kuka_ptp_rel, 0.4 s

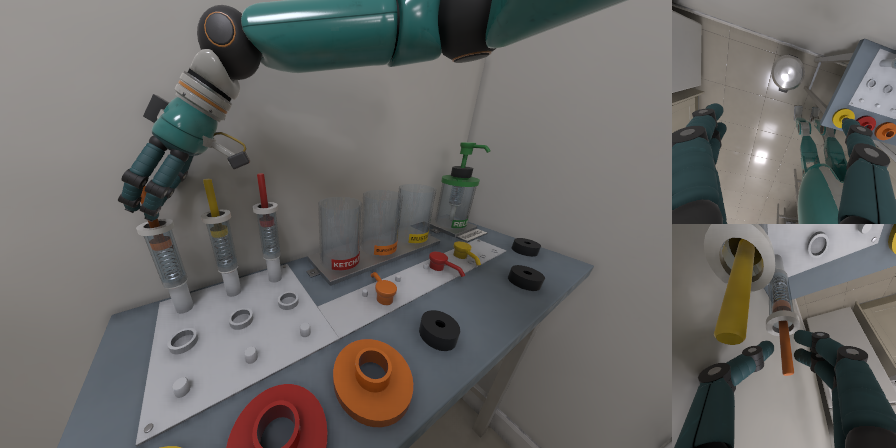R joints 86 59 -73 92 100 -50 -102, 571 -92 193, 25 53 -81, -86 50 6, 22, tips 0 -20 145, 12 19 147, -12 19 146. L joints 116 75 -86 88 -68 98 -51, 490 290 369, 0 0 -100, 0 -100 0, 126, tips 0 75 145, 12 -74 147, -12 -74 147. Torso joints 472. Base. Head -45 24. Camera 174 -65 293, 65 -64 -41, -70 -71 0

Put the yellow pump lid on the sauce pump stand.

R: PTP_REL {A1 2.20, A2 3.29, A3 0.18, A4 5.67, A5 -0.76, A6 -3.22, A7 5.85}
R: GRIP(21.8)
L: PTP_REL {A1 -0.02, A2 0.03, A3 0.00, A4 -0.01, A5 0.00, A6 -0.01, A7 -0.05}
